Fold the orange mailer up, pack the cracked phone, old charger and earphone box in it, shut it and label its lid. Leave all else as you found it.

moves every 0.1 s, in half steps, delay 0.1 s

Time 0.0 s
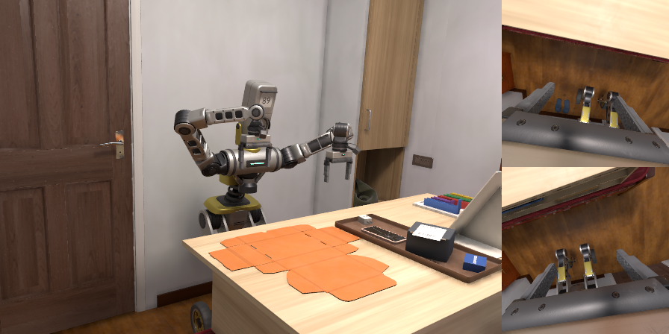C512 R506588655500600500414500449110e436547665 L597606689500600500414500450110e615563758

hold
R500496500 L500496500
R500488500e500488500 L500488500e500488500
R500476500e500474500 L500476500e500476500
R500466500e500464500 L500466500e500464500
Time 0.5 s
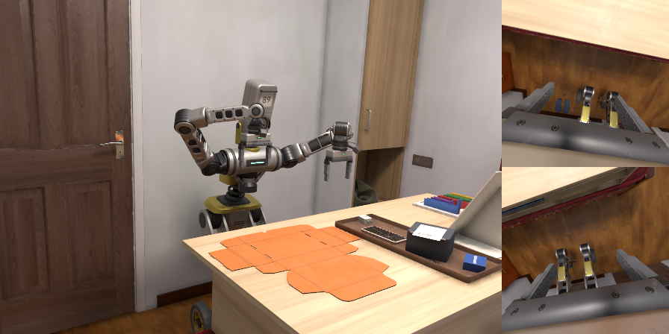C512 R506585654500600500414500449110e436544665 L597603689500600500414500450110e615560758

R500458500e500460500 L500458500e500460500
R500448500e503456501 L500448500e497456499
R500452500e501458502 L500452500e497456499
R500458500e500460500 L500458500e500460500
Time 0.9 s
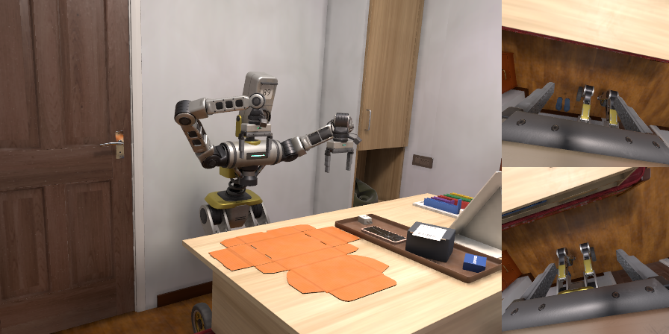C512 R506575655500600500414500449110e436535666 L597593689500600500414500450110e614551758

R500462500e500460500 L500462500e500460500
R500460500e500460500 L500460500e500460500
R500462500e500460500 L500460500e500460500
R500460500e500460500 L500460500e500460500
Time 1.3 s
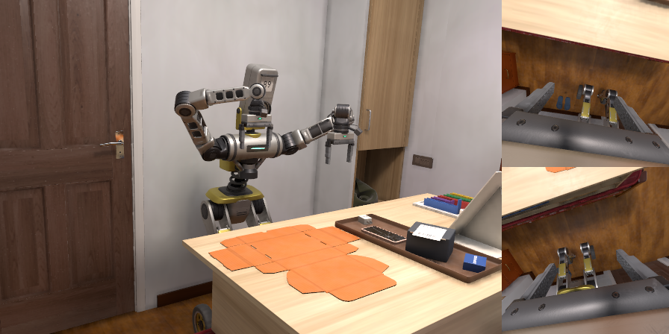C512 R506566655500600500414500449110e436526666 L597584689500600500414500450110e614542758

R500462500e499460498 L500462500e500460500
R500458500e500458500 L500458500e500458500
R500458500e500458500 L500458500e500458500
R500458500e500458500 L500458500e500460500
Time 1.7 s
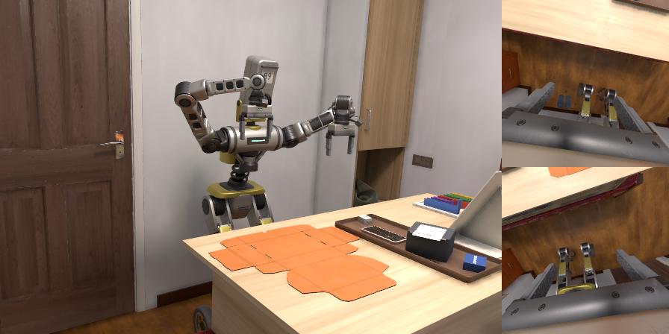C512 R506558654500600500414500449110e436520666 L597576689500600500414500450110e614535758

R500462500e500460500 L500462500e500460500
R500462500e500460500 L500462500e500460500
R500460500e500460500 L500460500e500460500
R500460500e500460500 L500460500e500460500
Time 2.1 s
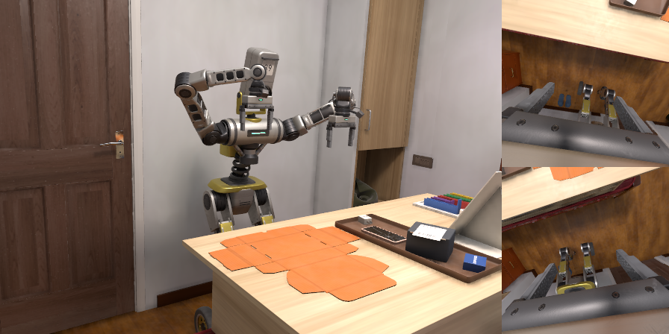C512 R506549654500600500414500449110e436511666 L597568689500600500414500450110e614526758

R500462500e499462498 L500464500e500462500
R500470500e499462498 L500470500e502464499
R500482500e497472499 L500482500e503474501
hold
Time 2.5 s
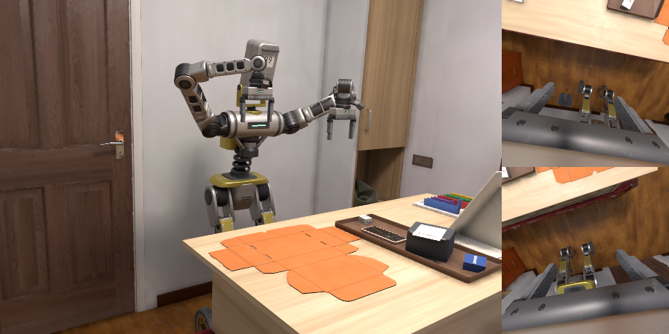C512 R506542655500600500414500449110e436501665 L597560689500600500414500450110e615517758

hold
L500498500
hold
hold
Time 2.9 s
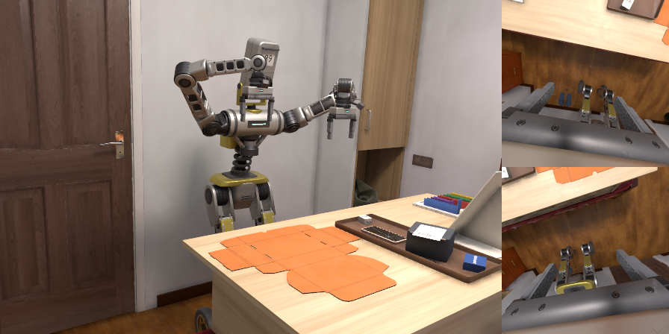C512 R506542654500600500414500449110e436501665 L597560689500600500414500450110e615516758

B500500499
B500500490
B500500474
L499500498 B500500457
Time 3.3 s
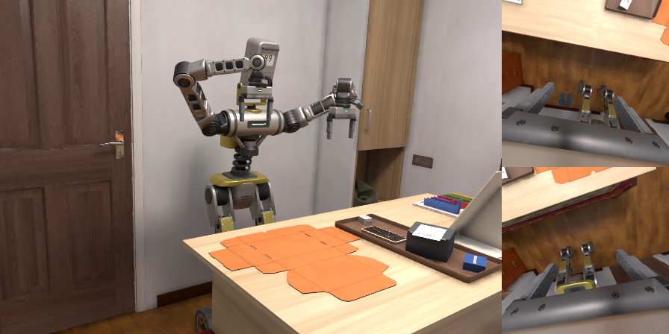C512 R503542654500600500412500452110e433501668 L594560686500600500412500453110e615516754

R497500499 L497500497 B500500444
R497500499 B500500436
B500500434
R498498501 B500500437
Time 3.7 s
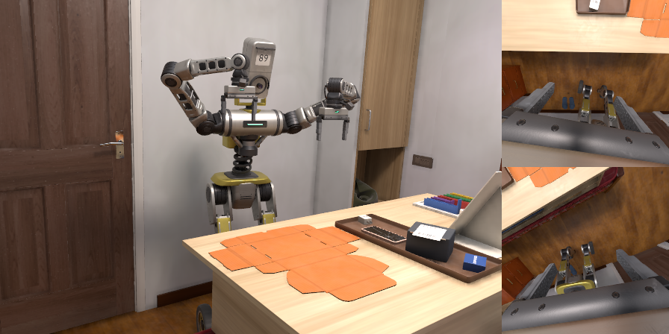C512 R484542655500600500405500469110e418501681 L580560669500600500405500470110e612516732

B500500445
B500500457
B500500473
R503500501 B501500489
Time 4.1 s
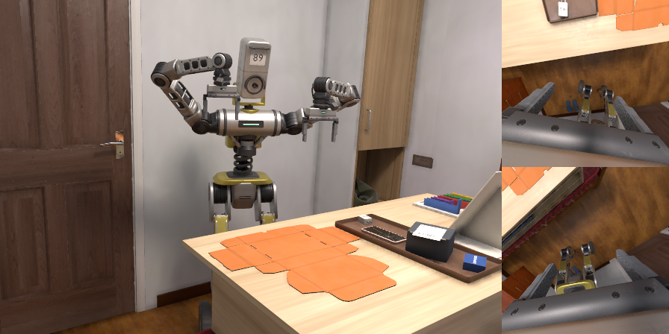C512 R471542657500600500402500482110e410501691 L568560659500600500402500482110e609516719

R504500500 L503500501 B507500499
R504500498 B519500502
B532500501
B544500500
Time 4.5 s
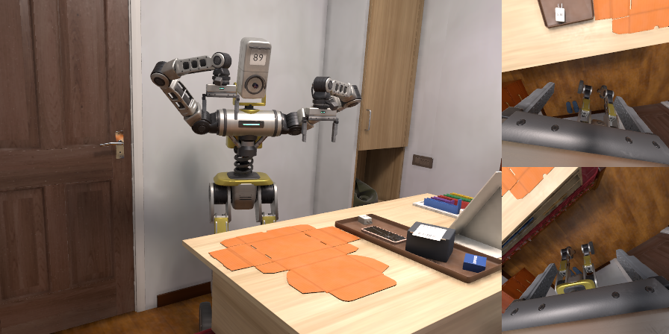C512 R472541653500600499402500482110e409501689 L568560654500600499401500483110e609516714

B553500500
B559500500
B562500500
B563500500
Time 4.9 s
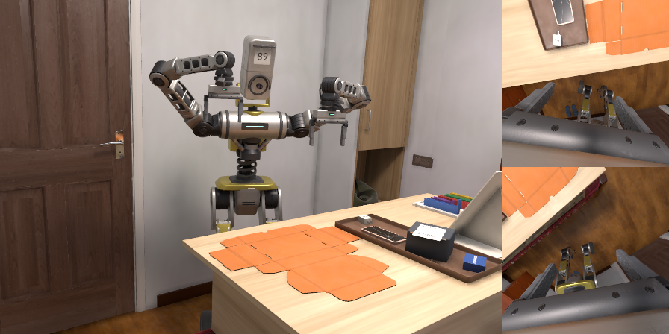C512 R476542629500600500402500482110e413501667 L573560630500600500401500483110e613516692

B562500500
B557500500
B550500501
B540500501
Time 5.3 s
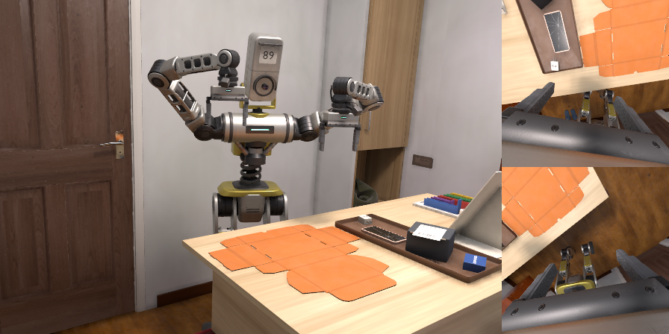C512 R480542603500600500402500482110e418501641 L577560604500600500401500483110e618516666

B529500500
B516500500
B505500497
B500500485
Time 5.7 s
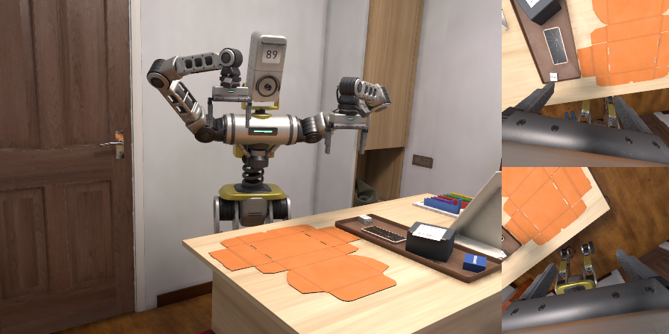C512 R482542592500600500402500482110e420501627 L579560593500600500401500483110e620516652

B499500469
R497500499 B500500461
B500500467
B500500483
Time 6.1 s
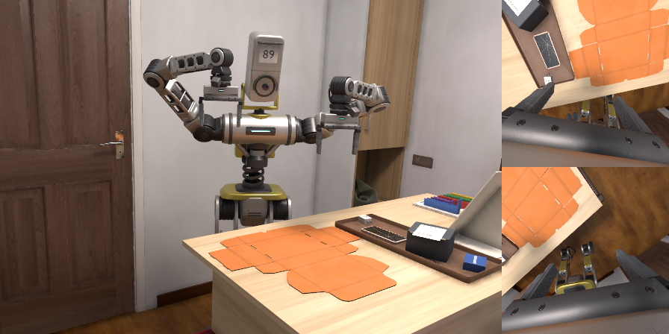C512 R472542596500600500400500492110e415501636 L569560587500600500400500493110e616516642

R503500501
hold
L502500499
hold
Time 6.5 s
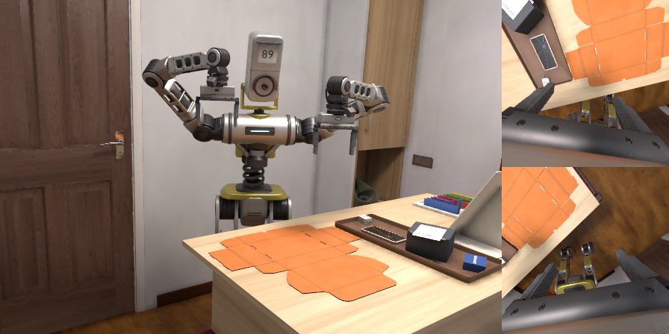C512 R472542596500600500400500493110e414501637 L569560587500600500400500493110e615516641

hold
R500508496500498500487 L499506503500498500486
R501518488500496500460 L498514505500496500460
R502530479500494500465 L498524510500492500463
R503540472500492500460 L498532514500488500460
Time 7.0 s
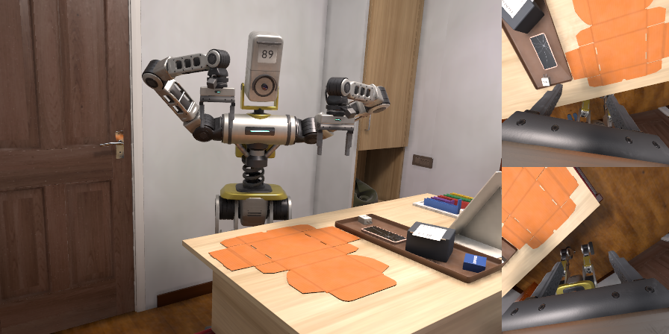C512 R472544594500600500400500491064e414502635 L568562588500600500400500491060e616517641

R504546470500492500463 L497538517500486500462
R504552465500490500473 L496542520500484500469
R504560461500488500500e510518474 L494556527500480500500
R506566456500486500495e513520470 L491572533500476500500
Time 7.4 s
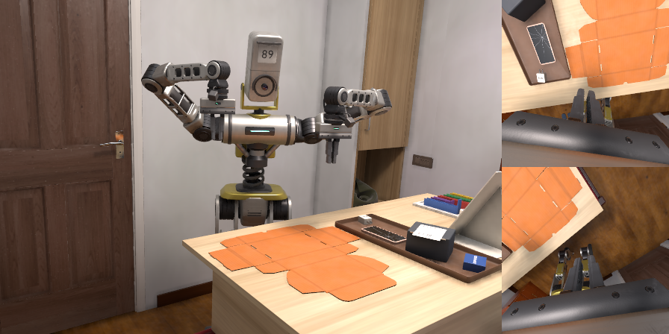C512 R473555587500600500401500484004e416506629 L568571592500600500402500480000e619521643

R507578447498484501500e513528461 L490592542501472502500
R506590440500482500500e517536455 L489606549501468502500
R506598436500480500500e523542453 L489614549500468500500
R507598433499478498500e524548452 L490616546500472500500
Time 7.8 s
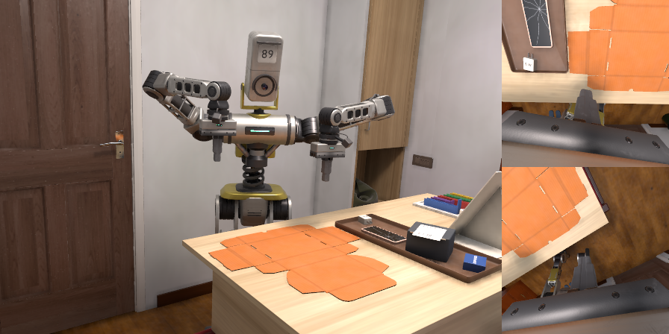C512 R474570577500600501404500473000e418511622 L566589600500600500408500462000e623525644

R508598435497478499500e529552452 L492612536500478500500
R508600435498478501500e534556454 L494606525500486500500
R509600437500476500500e530572454 L497582512e498546481
R507600442500478500500e528578459 L499554503501498502500e504538489
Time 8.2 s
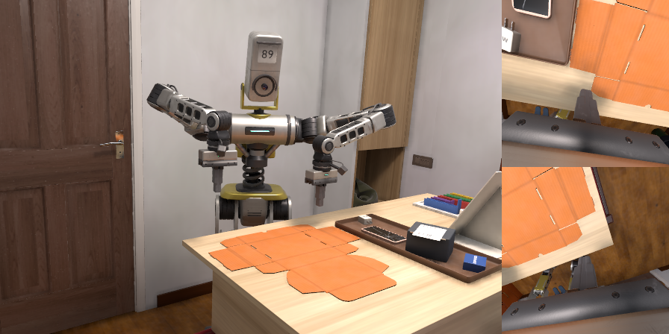C512 R476595561500600501410500456000e427527609 L564616609501600500415500447000e623536639

R505602456497484499500e526568469 L502526499
R503596472497490499500
R501574488
R500548496
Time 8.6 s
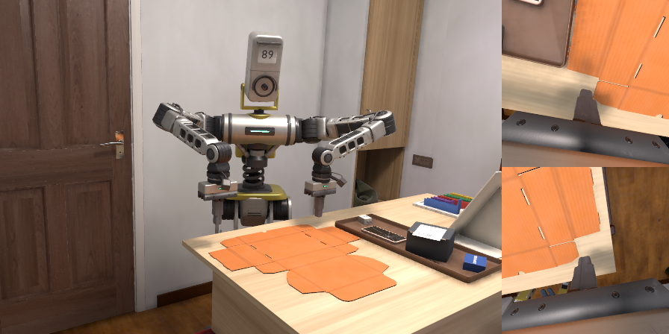C512 R477614553500600500416500446000e431538604 L564621609500600500416500446000e624538639

R500524500
hold
R500500500
hold
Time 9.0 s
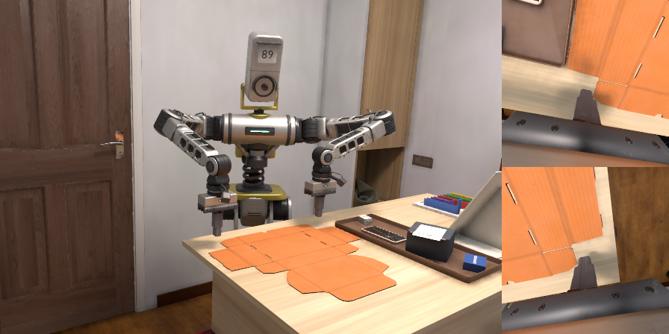C512 R477621553500600500416500446000e431542604 L564621609500600500416500446000e624538639

R503504501 L497504499
R507526506 L493528499
R509550511 L490550498
R506548508 L493548499
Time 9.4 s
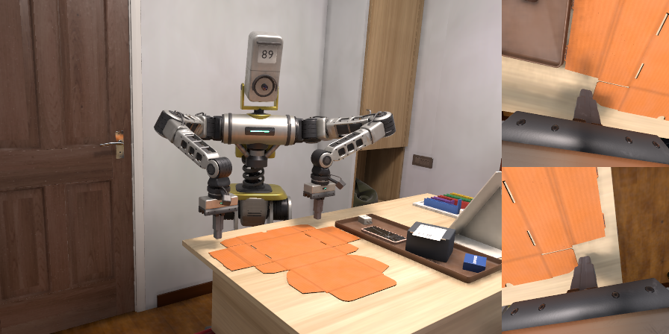C512 R478626554500600500416500446000e432544603 L563626608500600500416500446000e622541636

R502532504 L497534499
R500516500 L500516500e498518496
hold
L500504500500500500500
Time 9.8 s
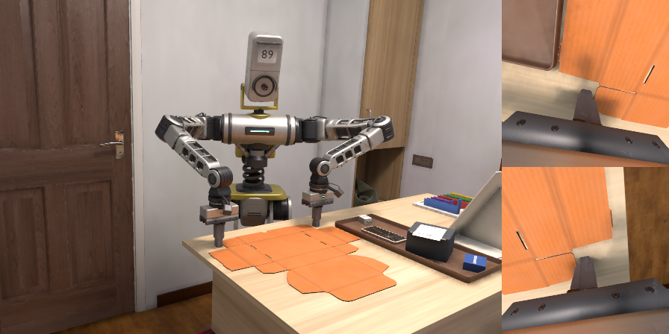C512 R478630555500600500416500446000e433547603 L562630608500600500416500446000e621544635

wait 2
R504500500 L497502499
R507498501 L495500498
R512498503 L490500493
R510498509 L488500492
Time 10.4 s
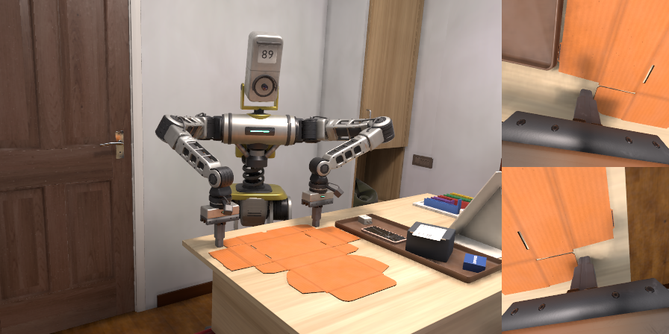C512 R479630555500600500416500446000e433546602 L562630608500600500416500446000e621544634

R499498522500506500500 L493500494500506500500
R487500539500512500500 L503500497500514500500
R481500556502518499500 L505500496498518501500
R478500564502522499500e448490521 L506500495498522501500
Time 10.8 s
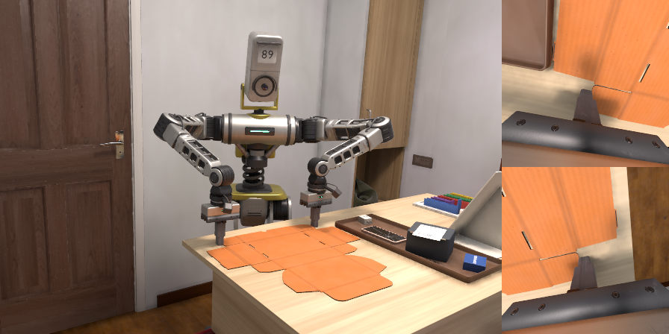C512 R478630561499600499412499452000e428544604 L561630607500600501412501452000e620544634

R477500572501524497500 L505500491498526501500
R477500576501526497500 L504500489500526500500
R480500577502528499500 L502500486500526500500
R483500575504528498500 L502500484499526503500
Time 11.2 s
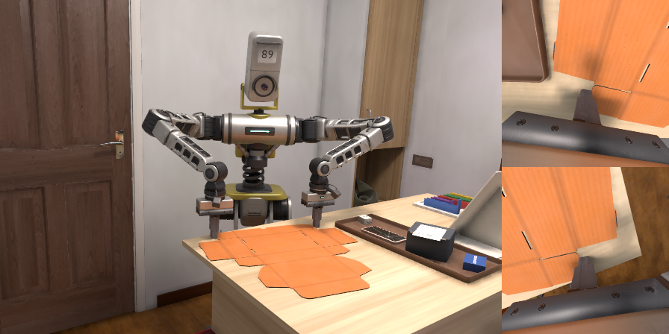C512 R472630576499600499405499469000e417541610 L562630606501600501405501468000e621544634

R486500572503526497500e455506527 L499500483499526503500
R488500567501522497500e457514526 L497500484498524501500
R490500557502520499500 L493500484498522501500
R494500546502516499500 L494500487499518503500
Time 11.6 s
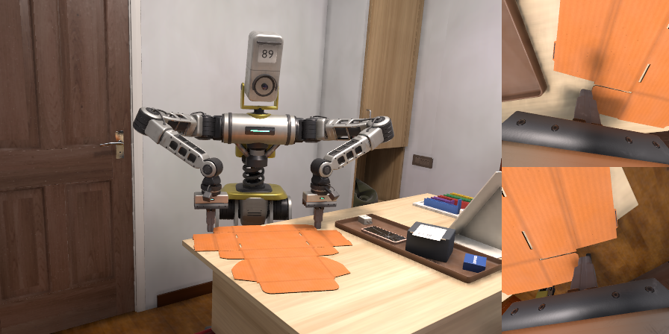C512 R469630588500600499401500485000e410542614 L563630603501600501401501484000e620543633

R499500527501510497500 L494500492499510503500
hold
hold
hold
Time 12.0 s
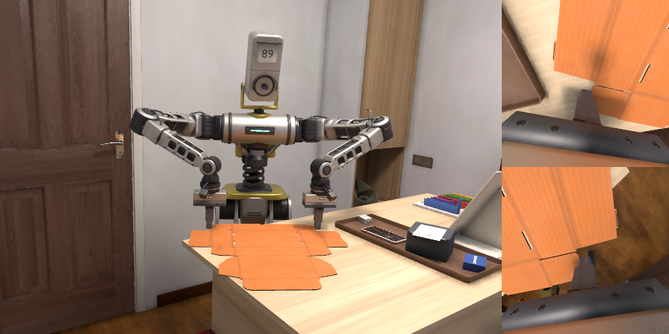C512 R467630595500600499400500493000e407542616 L563630602501600501400501492000e619543632

R496492500 L503492497
R488484499 L507484497
R485476500 L501478497
R487472501 L483474492500496500510
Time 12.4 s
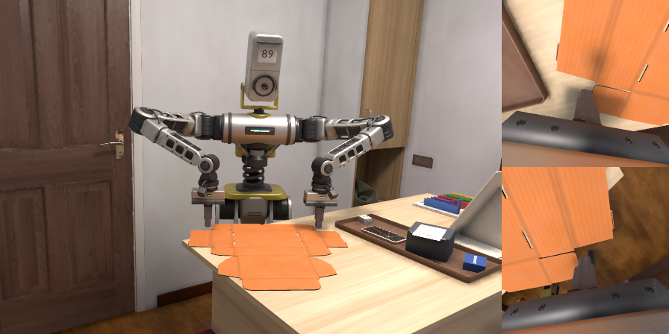C512 R466628594500600500400500493000e406542618 L563628601500600500400500492000e620543633

R487472501 L462470480501482502500
R489474500 L447470469504464505520e463482466
R492484501 L435478461505444506500
L429488455506428508519
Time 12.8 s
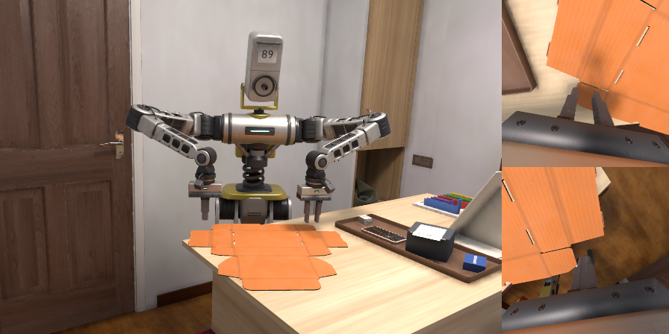C512 R463622595500600500400500493000e402540621 L554622597498600502404498474026e616540629

R500498500 L426496452509418509500
L426500452509414509519
L425500450507414510500e444504464
L425500450507414510517
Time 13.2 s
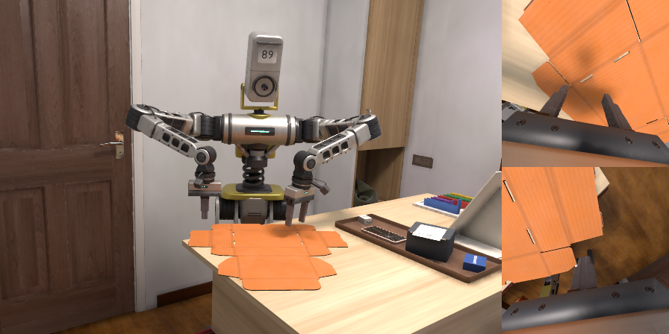C512 R463622595500600500400500493000e402539622 L536621585488599504443496418064e601541618

R500502500 L429502453507416510500
L432506456507422510508
L446516463505438506500
L463528475504456505500
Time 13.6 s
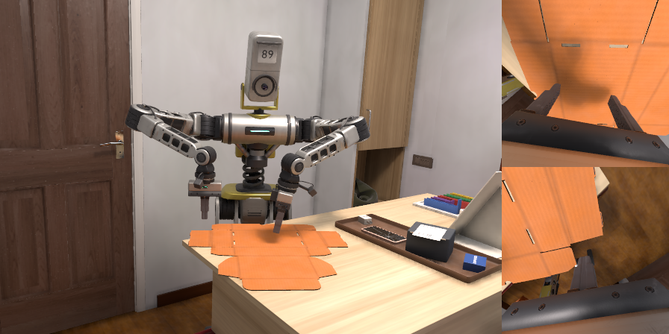C512 R463622595500600500400500493000e402540622 L522623576481598500496499400089e589544612

L482530488502476504500
L494528496
L501524497498498501500
L500522500
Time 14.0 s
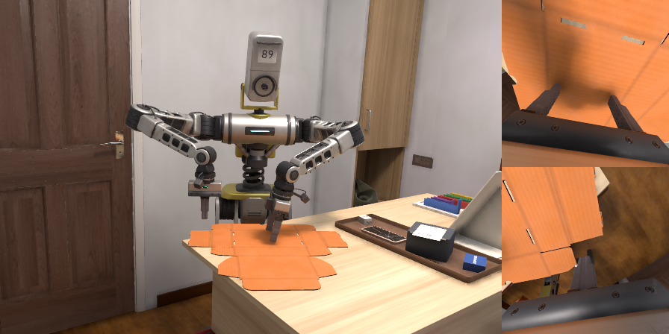C512 R463622595500600500400500493000e402540622 L519629574479598499508500400089e587547611

L501514502
hold
hold
hold
R504512498 L501516502
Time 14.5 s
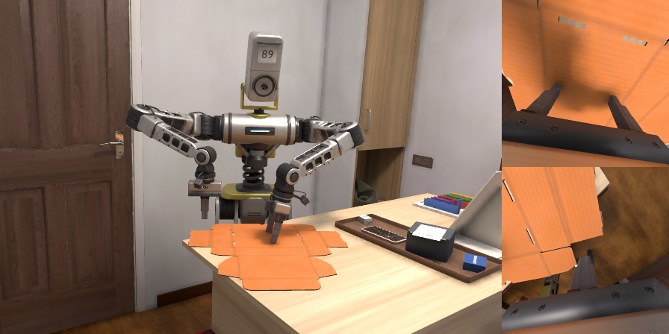C512 R463622595500600500400500493000e402540622 L519629574479598498508500400089e587548611

R506524499 L501522502
R509530500
R508530499
R507532497
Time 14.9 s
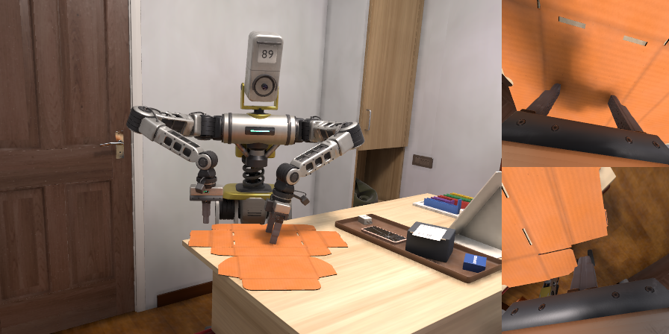C512 R465627595500600500400500493000e403541620 L519629574479598498508500400089e587548611

R508532499e518508486
R513520499 Le492502497
R514506498
R511498500
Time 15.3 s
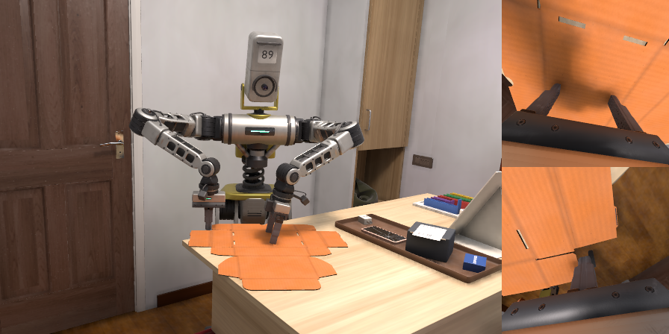C512 R467632595500600500400500493000e407543617 L519629574479598498508500400089e587547611

R506492499
R506480499
R511470500
R515460500501500493500
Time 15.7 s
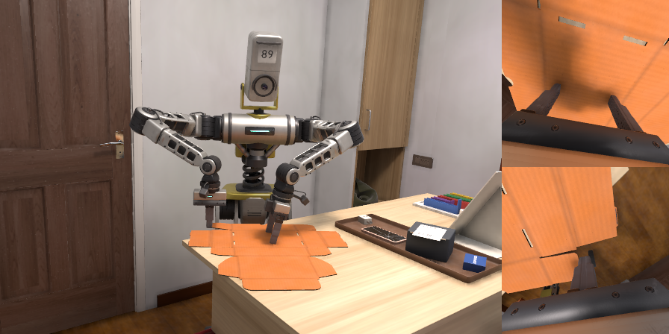C512 R468628595500600500400500493000e407541617 L519629574479598498508500400089e586547611

R524452500503500481500
R534452502503500472500
R545460502504500465500
R554470502504500461500
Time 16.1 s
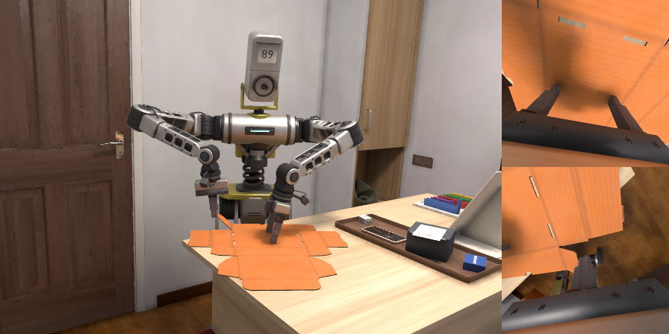C512 R475618596518598502402518493000e402540621 L519629574479598498508500400089e586547611

R561482504503500457500
R565498504503500457500
R563512503504500459500
R555526501502500466500
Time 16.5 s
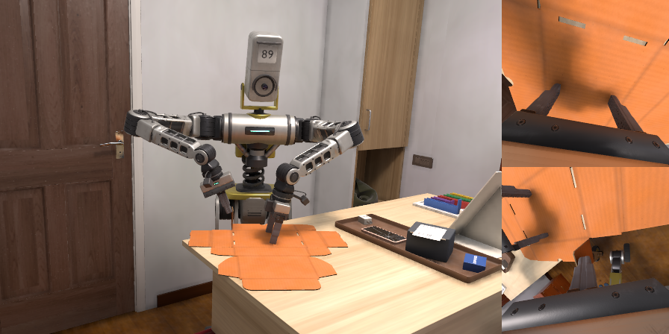C512 R486616597544590503410544493000e400545623 L519629574479598498508500400089e586547611

R548534500502500475500e513530485
R535536500501500487500
R524532500
R515532500
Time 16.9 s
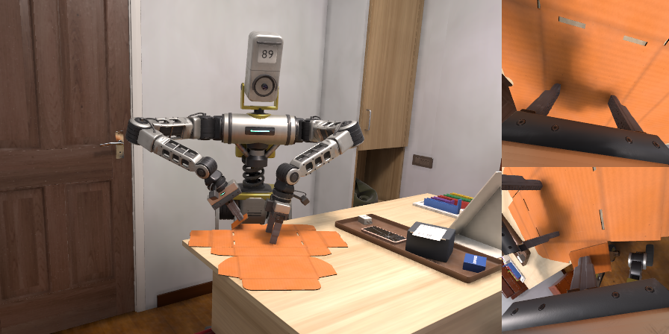C512 R496623597557582504418557494000e402551621 L519629574479598498508500400089e586547611

R511528500
R490504498502500504500
R467474495500500511500
R439462486498500525500
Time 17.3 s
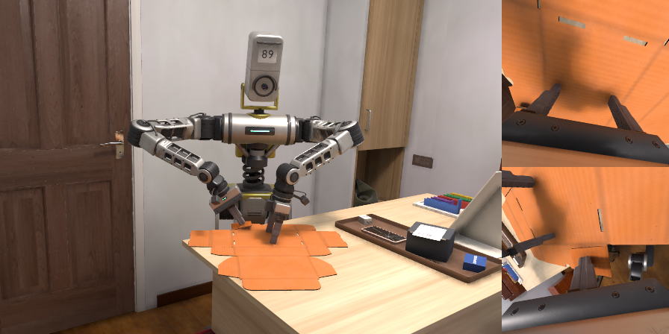C512 R494624597554584504416554494000e402552620 L519629574479598498508500400089e586547611

R421466476498500540500e493448510
R420482455497500547500e516454491
R430500431497500547500e536464473
R448512409497500538500
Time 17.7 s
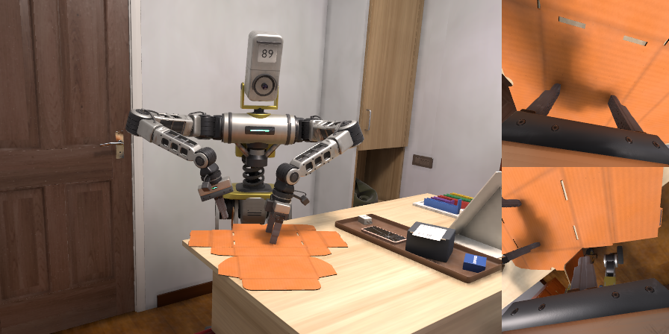C512 R478620588526597502404526493000e404542619 L519629574479598498508500400089e586547611

R469512402498500525500
R486508434499500513500
hold
hold
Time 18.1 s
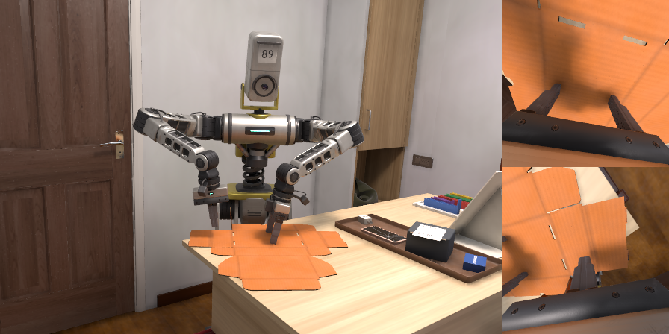C512 R474621575514599501401514493000e411542614 L519629574479598498508500400089e586547611

hold
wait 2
R498502496
R499504494
R500504496
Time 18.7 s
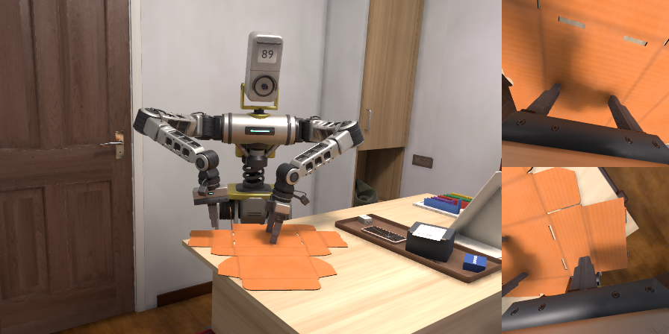C512 R474621575514599501401514493000e411542613 L519629574479598498508500400089e586547611

hold
hold
hold
R491506451500500509500
R481512403498500516500
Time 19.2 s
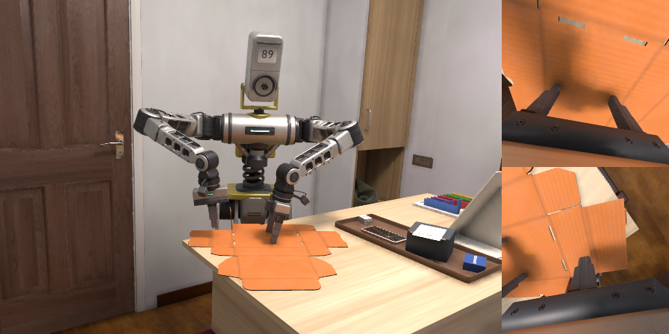C512 R473622574513599501401513493000e413543612 L519629574479598498508500400089e586547611

R481518388499500518500
R481524394500500515500e579522460
R488526415500500509500
R495526439498500505500
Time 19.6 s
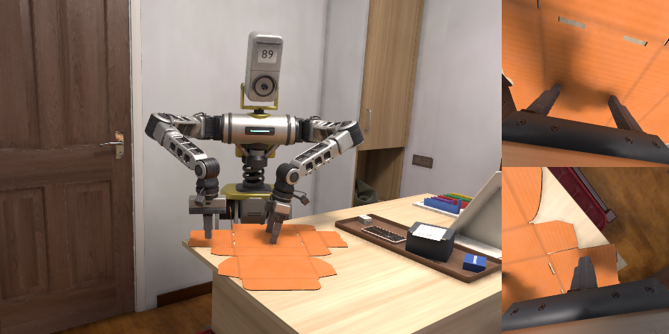C512 R469625551501600501400501493000e429547604 L519629574479598498508500400089e586547611

R501528467
R508526488
R512516497
R514506498
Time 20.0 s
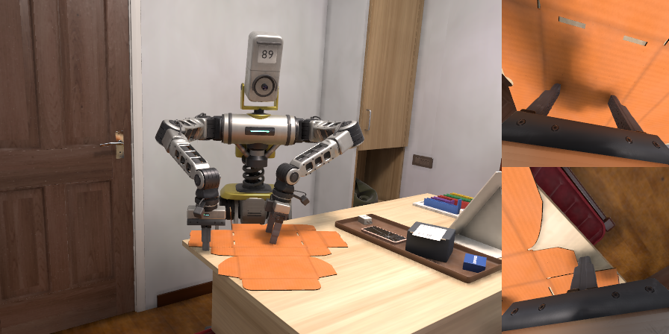C512 R470630546500600500400500493000e433551602 L519629574479598498508500400089e586547611

R511500500
R506494499
R506484499
R511474500501500497500
